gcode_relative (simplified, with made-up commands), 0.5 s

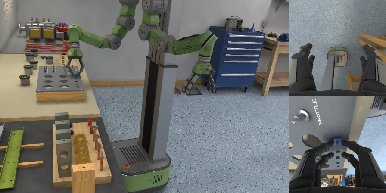R 492 32 91, 4 34 -94, -99 13 0, 20, tips 18 -18 147, 18 19 147, -18 18 147, -18 -18 147. L 4 633 168, 0 0 -100, 100 -3 0, 126, tips 18 74 147, 18 -74 147, -18 -74 147, -18 74 147. Base. Camera 844 1714 647, -42 -83 -37, -91 41 9

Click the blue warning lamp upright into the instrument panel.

T1 G91 G1 X0.0 Y-0.2 Z-3.7 A0.0 B0.0 C0.0 S16.0
T1 M100 (thumb) 0.0 -1.5 -0.8
T1 M100 (index) 0.0 0.2 0.2
T1 M100 (middle) 0.0 -7.8 0.1
T1 M100 (ring) 0.0 8.2 0.1
